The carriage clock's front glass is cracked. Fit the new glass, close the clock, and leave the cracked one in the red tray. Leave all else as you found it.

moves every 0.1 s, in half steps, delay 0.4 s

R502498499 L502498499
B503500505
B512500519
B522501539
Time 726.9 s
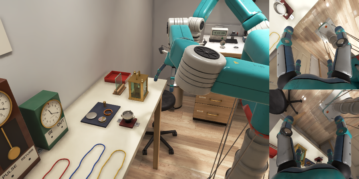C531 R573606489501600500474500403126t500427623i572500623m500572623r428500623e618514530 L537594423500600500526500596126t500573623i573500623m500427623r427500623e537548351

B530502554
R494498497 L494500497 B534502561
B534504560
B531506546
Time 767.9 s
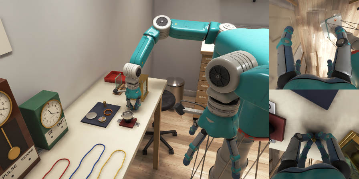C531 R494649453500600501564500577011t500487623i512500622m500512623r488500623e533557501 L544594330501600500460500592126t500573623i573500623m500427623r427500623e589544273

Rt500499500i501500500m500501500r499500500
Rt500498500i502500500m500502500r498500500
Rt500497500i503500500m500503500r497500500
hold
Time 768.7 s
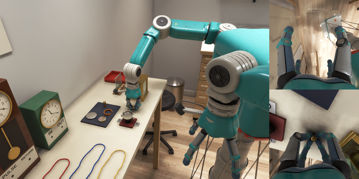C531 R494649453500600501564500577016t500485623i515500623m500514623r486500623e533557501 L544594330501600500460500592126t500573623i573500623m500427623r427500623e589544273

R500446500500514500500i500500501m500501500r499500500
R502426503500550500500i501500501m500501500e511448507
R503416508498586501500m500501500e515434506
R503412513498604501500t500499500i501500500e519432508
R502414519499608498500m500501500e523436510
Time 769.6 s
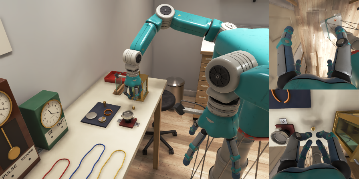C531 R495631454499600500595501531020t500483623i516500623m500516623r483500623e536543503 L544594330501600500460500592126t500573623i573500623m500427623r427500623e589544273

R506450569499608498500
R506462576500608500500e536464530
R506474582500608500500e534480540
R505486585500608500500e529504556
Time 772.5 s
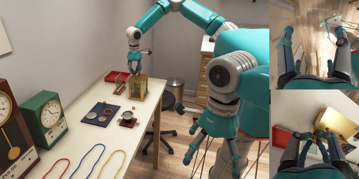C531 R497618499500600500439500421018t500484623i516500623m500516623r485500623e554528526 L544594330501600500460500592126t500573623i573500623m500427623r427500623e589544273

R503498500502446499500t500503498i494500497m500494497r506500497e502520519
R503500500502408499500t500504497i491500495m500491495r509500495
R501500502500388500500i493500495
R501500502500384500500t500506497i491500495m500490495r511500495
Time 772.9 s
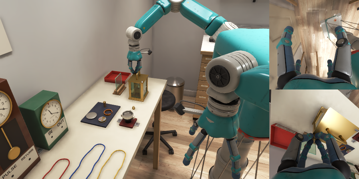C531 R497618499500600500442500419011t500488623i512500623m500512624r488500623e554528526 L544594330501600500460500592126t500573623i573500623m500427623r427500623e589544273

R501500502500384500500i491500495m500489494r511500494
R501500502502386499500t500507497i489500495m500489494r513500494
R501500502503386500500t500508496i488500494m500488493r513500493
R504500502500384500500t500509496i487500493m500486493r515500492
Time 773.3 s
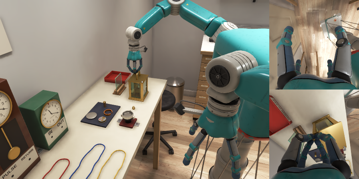C531 R497618499500600500508500400007t500490622i509500622m500510622r490500622e554532530 L544594330501600500460500592126t500573623i573500623m500427623r427500623e589544273

R504500502500384500500t500509495i486500492m500485492r516500491e501510507
R503500500500386500500t500510494i485500491m500484491r517500490
R503500500503386500500t500511493i484500490m500483490r519500489
R504500502502384499500t500512493i483500489m500482489r520500488
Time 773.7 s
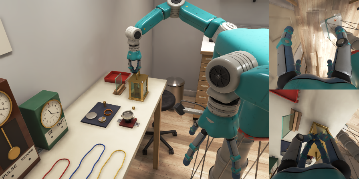C531 R496618499500600500581500441006t500491622i509500622m500510622r490500622e555536533 L544594330501600500460500592126t500573623i573500623m500427623r427500623e589544273

R504500502502384499500t500513492i481500488m499481488r521500487
R504500502500384500500i480500487m499480487r522500486e502510506
R504500502500384500500t500514491i479500486m499479486r523500485
R504500502502384499500t500515491i478500485m499478485r524500484
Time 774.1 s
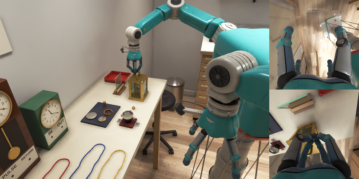C531 R496618499500600500597500523005t500491622i509500622m500509622r490500623e555539535 L544594330501600500460500592126t500573623i573500623m500427623r427500623e589544273

R504500502502386499500t500516490i477500484m499477484r525500483
R505500504500386500500t500517489i476500482m499475482r526500481e502508506
R505500504500384500500t500517488i475500481m499474481r527500480
R505500504500384500500t500518488i474500480m499473480r528500479
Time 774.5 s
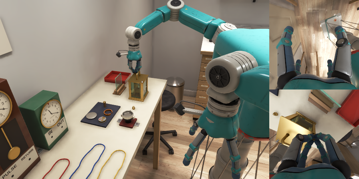C531 R496618499500600500545500589005t500491622i509500622m500509622r490500623e555542536 L544594330501600500460500592126t500573623i573500623m500427623r427500623e589544273

R505500504502386499500t500519487i473500479m499473479r529500478
R505500504502386499500i472500478m499472478r530500477e500506503
R504500505502384499500
R504500505500384500500
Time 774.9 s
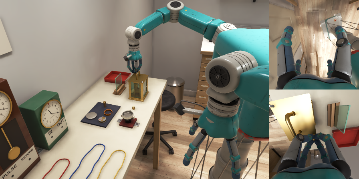C531 R496618499500600500472500596005t500491622i509500622m500509622r490500622e555544537 L544594330501600500460500592126t500573623i573500623m500427623r427500623e589544273

R504500505500384500500
R504500505502392499500
R504500505502434499500e499500498
R504500505502476499500
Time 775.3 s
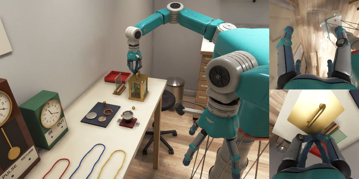C531 R496617499500600500405500531004t500492622i509500622m500509622r490500623e555546538 L544594330501600500460500592126t500573623i573500623m500427623r427500623e589544273

hold
hold
R504498505500506500500t500514491i478500485m499478485r524500484
R504496505500518500500t500505498i492500496m500492496r509500496
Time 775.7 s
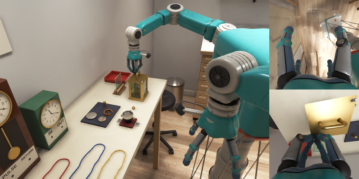C531 R496617499500600500405500470004t500492622i509500622m500509622r490500623e555547539 L544594330501600500460500592126t500573623i573500623m500427623r427500623e589544273

R504492505500556500500t500499500i501500500m500501500r499500500
R502488503499598498500t500498500i502500500m500502500r497500500
R502490503499618498500t500497500i502500500m500502500
R503494500500620500500t500498500i501500499r497500500e501484494
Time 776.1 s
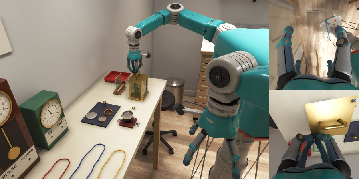C531 R496617499499600500404499471005t500491622i509500622m500509622r490500623e555547539 L544594330501600500460500592126t500573623i573500623m500427623r427500623e589544273

R502496499500620500500i500500499m500501500
R502496499500620500500
R500498500500618500500m500501500
R500498500498618501500i501500500e499490496
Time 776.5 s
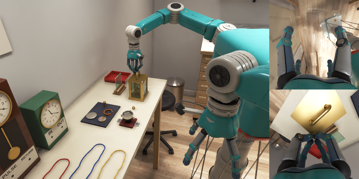C531 R497616499500600500409500541009t500489622i512500623m500511623r488500623e556546538 L544594330501600500460500592126t500573623i573500623m500427623r427500623e589544273

R502498499498620501500t500499500r499500500
R502496499500620500500t500498500m500501500
R503498500500620500500t500498501i501500501e499486493
R501496502500620500500m500501500
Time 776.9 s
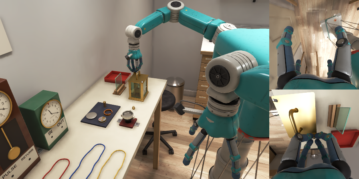C531 R496616499500600500474500597011t500488622i512500622m500512623r487500623e556544537 L544594331501600500460500592126t500573623i573500623m500427623r427500623e589544273

R502496499500618500500
R502498499500618500500
R502498499500620500500e500484490
R503498500498620501500r500500501
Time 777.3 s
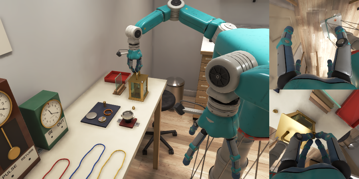C531 R497616499500600500550500586013t500487622i513500622m500513623r486500623e555541536 L544594331501600500460500592126t500573623i573500623m500427623r427500623e589544273

R502496499498618501500
R501496502500618500500
R500498500500620500500e497482487
R502498499500620500500
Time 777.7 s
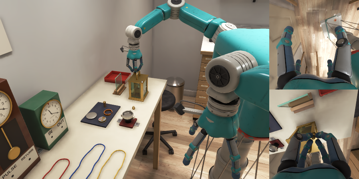C531 R497616499500600500600500504014t500486623i514500623m500514623r486500623e555538535 L544594331501600500460500592126t500573623i573500623m500427623r427500623e589544273

R502496499500620500500
R502498499500618500500
R500500500498618501500e498482484
R500502500498620501500
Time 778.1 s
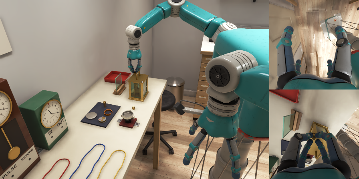C531 R497616499500600500574500433014t500486623i514500623m500514623r486500624e555535533 L544594331501600500460500592126t500573623i573500623m500427623r427500623e589544273

R502504499499620498500
R503506500499612498500
R501502502500570500500
hold
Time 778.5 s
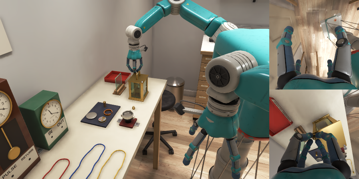C531 R496617499500600500483500402014t500486623i514500623m500514623r486500624e555532530 L544594331501600500460500592126t500573623i573500623m500427623r427500623e589544273

hold
hold
Rt500505500i495500500m500495500r506500500
R502498499500496500500
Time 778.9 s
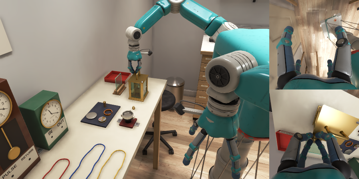C531 R497618499501600500427501432015t500486623i514500623m500514623r486500624e554529527 L544594330501600500460500592126t500573623i573500623m500427623r427500623e589544273

R502498499500492500500t500505500i494500500m500495500r506500499
R503498500500484500500t500502498i496500498m500497498r505500497
R503500500500446500500t500506496i491500494m500491495r511500493
R501500502500404500500r510500494
R503500500500386500500t500507497i490500495m500490495r511500495
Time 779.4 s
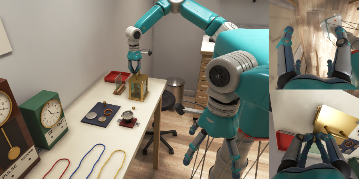C531 R496618499500600500428500430009t500489624i511500624m500512624r488500625e554529527 L544594330501600500460500592126t500573623i573500623m500427623r427500623e589544273

R503500500501382502500t500507497i490500495m500490495r511500495e500516513
R503500500501380502500t500508496i489500494m500489494r512500494
R503500500502380499500t500509495i487500493m500488493r513500493
R504500502502382499500t500510494i486500492m500486492r515500491
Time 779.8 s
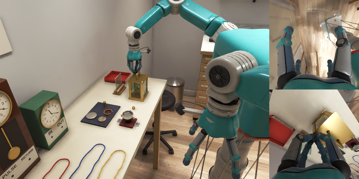C531 R496618499500600500470500404006t500491623i509500622m500510623r491500623e554531529 L544594330501600500460500592126t500573623i573500623m500427623r427500623e589544273

R504500502502382499500
R504500502502380499500t500511494i484500491m500485491r516500490e501512507
R504500502502380499500
R504500502502382499500
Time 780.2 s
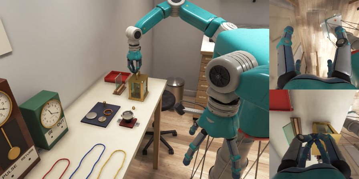C531 R496617499500600500556500417005t500491623i509500623m500510622r491500623e555535532 L544594330501600500460500592126t500573623i573500623m500427623r427500623e589544273

R504500502500382500500
R504500502500382500500e501512507
R504500502502380499500
R504500502502380499500
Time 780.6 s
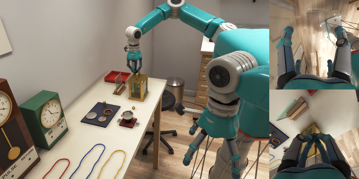C531 R496617499500600500600500491005t500491623i509500623m500509622r491500623e555538534 L544594330501600500460500592126t500573623i573500623m500427623r427500623e589544273

R504500502500382500500
R504500505500382500500e501508504
R504500505501380502500
R502500503503380500500
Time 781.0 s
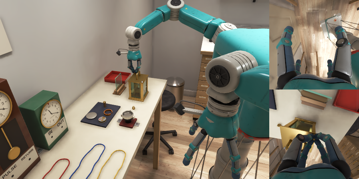C531 R496617499500600500569500572005t500491623i509500623m500510622r491500623e555541536 L544594330501600500460500592126t500573623i573500623m500427623r427500623e589544273

R504500505502382499500
R504500505502382499500e501508504
R504500505500382500500
R504500505500380500500
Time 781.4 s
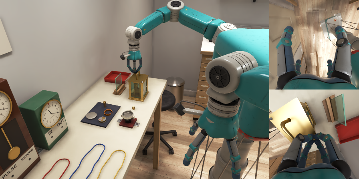C531 R496617499500600500488500599005t500491623i509500623m500509622r491500623e555543537 L544594330501600500460500592126t500573623i573500623m500427623r427500623e589544273

R502500503502380499500
R502500503502382499500e497506500
R502500503502390499500
R502500503500430500500
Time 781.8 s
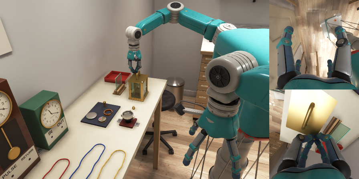C531 R496617499500600500415500553005t500491623i509500623m500510622r491500623e555545538 L544594330501600500460500592126t500573623i573500623m500427623r427500623e589544273

R502500503500474500500
hold
hold
R502498503502506499500t500508495i488500493m500488493r512500493
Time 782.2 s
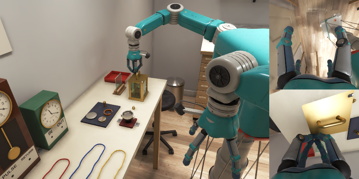C531 R496617499500600500402500480005t500491623i509500623m500510622r491500623e555547538 L544594330501600500460500592126t500573623i573500623m500427623r427500623e589544273

R502496503500518500500t500503499i496500498m500496498r504500498
R502492503500556500500t500499500i501500500m500501500r499500500
R502488503500596500500t500498500i502500500m500502500r498500500
R503490500500618500500t500496500i502500500m500503500r496500500e501484494
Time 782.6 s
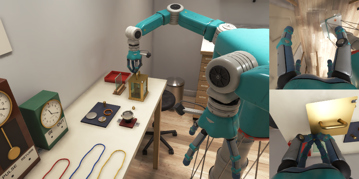C531 R496617499500600500405500469005t500491623i509500623m500510622r491500623e555547539 L544594330501600500460500592126t500573623i573500623m500427623r427500623e589544273

R503494500500622500500t500497500i501500499e501482494
R502496499500620500500i501500499m500501500
R500496500500618500500
R500498500500618500500t500499500i501500500r499500500
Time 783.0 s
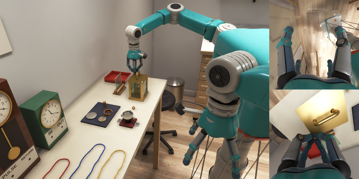C531 R497616499500600500402500519008t500490623i512500624m500511623r490500623e556547539 L544594330501600500460500592126t500573623i573500623m500427623r427500623e589544273

R502498499500620503500m500501500e501486494
R502496499500620503500
R503496500500620500500
R503498500499620498500
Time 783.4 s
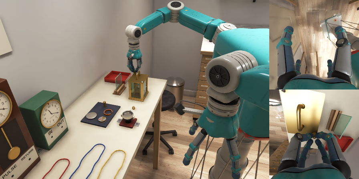C531 R497616499501600500453500588013t500487623i513500623m500513623r487500623e556544538 L544594331501600500460500592126t500573623i573500623m500427623r427500623e589544273

R500498500500618500500e499486493
R500496500500618500500
R502496499498620501500
R503498500498620501500
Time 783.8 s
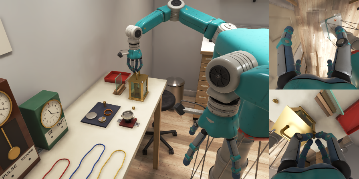C531 R497616499500600500540500591014t500486623i513500623m500514623r486500623e556542537 L545594330501600500460500592126t500573623i573500623m500427623r427500623e589544273

R503498500500618500500e500484490
R502498499500618500500
R502496499500620500500
R502496499500620500500
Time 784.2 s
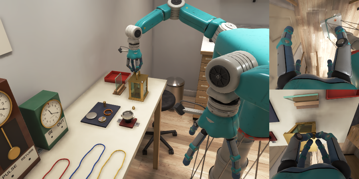C531 R497616499500600500597500526014t500486623i513500623m500514623r486500623e555539535 L544594330501600500460500592126t500573623i573500623m500427623r427500623e589544273

R500498500500620500500e497482487
R500498500498620501500
R502496499498618501500
R503500500499618498500e498482484
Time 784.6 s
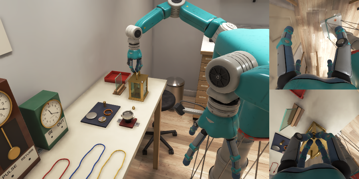C531 R497616499500600500581500441014t500486623i513500623m500514623r486500623e555536534 L544594330501600500460500592126t500573623i573500623m500427623r427500623e589544273

R501502502499620498500
R500504500500620500500
R502506499500610500500
R502504499500570500500
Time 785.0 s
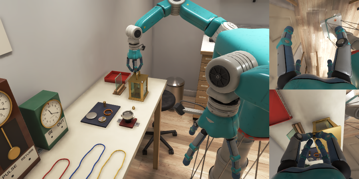C531 R497616499500600500516500401014t500486623i513500623m500514623r486500623e555533531 L544594330501600500460500592126t500573623i573500623m500427623r427500623e589544273

hold
hold
hold
Rt500505500i496500500m500496500r505500500
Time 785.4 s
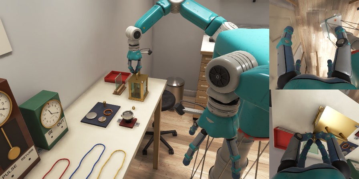C531 R497618499500600500430500429015t500486623i513500623m500514623r486500623e554529527 L544594330501600500460500592126t500573623i573500623m500427623r427500623e589544273

R501496502500496500500
R501496502500492500500t500505500i496500500m500495500r505500500
R503498500500484500500t500502499i498500499m500497499r503500499
R503500500500446500500t500505496i491500495m500492495r509500494
R503500500500404500500m500492495
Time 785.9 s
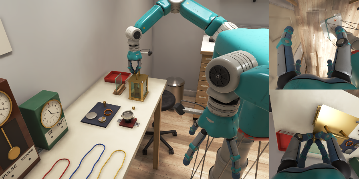C531 R497618499500600500427501432011t500488623i512500623m500513623r488500623e554529527 L544594330501600500460500592126t500573623i573500623m500427623r427500623e589544273

R503500500500386500500t500506497i491500496m500491495r509500495
R503500500500382500500t500506498i491500496m500491496r509500496
R503500500501380502500t500507497i490500495m500490495r511500495e500514510
R503500500501380502500t500508496i489500494m500488494r513500494
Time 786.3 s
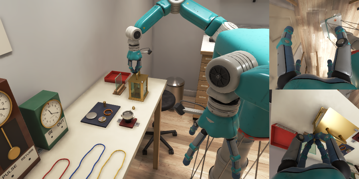C531 R496617499500600500450500413007t500491622i510500622m500510622r491500623e554530528 L544594330501600500460500592126t500573623i573500623m500427623r427500623e589544273

R503500500502382499500t500509495i488500493m500487493r514500492
R503500500502382499500t500510494i487500492m500486492r515500491
R504500502502380499500i486500491m500485491r516500490
R504500502500380500500e501512507
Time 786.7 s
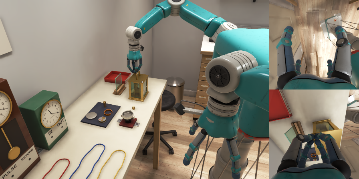C531 R496617499499600500536500407006t500491623i509500622m500510622r490500623e555534531 L544594330501600500460500592126t500573623i573500623m500427623r427500623e589544273

R504500502500382500500
R504500502503382500500
R504500502503380500500
R504500502502380499500
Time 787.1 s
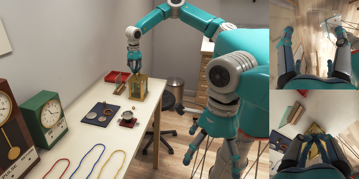C531 R496617499500600500595500469005t500491622i509500622m500510622r490500623e555537534 L544594330501600500460500592126t500573623i573500623m500427623r427500623e589544273

R505500504502382499500e499512506
R505500504500382500500
R505500504500380500500
R504500505502380499500e501508504
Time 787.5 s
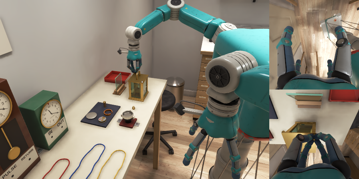C531 R496617499500600500584500555005t500491622i509500622m500510622r491500623e555540535 L544594330501600500460500592126t500573623i573500623m500427623r427500623e589544273

R504500505502382499500
R504500505502382499500
R504500505500382500500
R504500505500382500500e501508504
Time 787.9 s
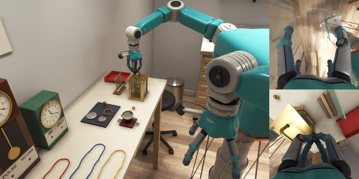C531 R496617499500600500510500600005t500491622i509500622m500510622r491500623e555543537 L544594330501600500460500592126t500573623i573500623m500427623r427500623e589544273

R504500505500380500500
R502500503502380499500
R502500503502382499500
R502500503500390500500e502504503
